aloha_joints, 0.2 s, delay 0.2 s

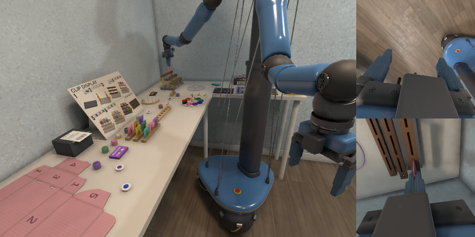R joints 79 49 45 0 -94 -125, 200 -822 193, 0 0 -100, 72 -69 0, 1. L joints 64 27 77 0 -104 -64, 307 677 146, 0 0 -100, 0 -100 0, 94. Torso joints 773. Base. Camera 704 894 473, -28 -86 -43, -94 34 -7
[1.113, 0.469, 1.342, 0.000, -1.811, -1.113, 1.00, 1.376, 0.859, 0.792, -0.001, -1.649, -2.186, 0.01, 0.773, 0.000, 0.000, 0.000]

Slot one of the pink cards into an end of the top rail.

[1.113, 0.469, 1.342, 0.000, -1.811, -1.113, 1.00, 1.375, 0.861, 0.762, -0.001, -1.622, -2.186, 0.11, 0.773, 0.000, 0.000, 0.000]
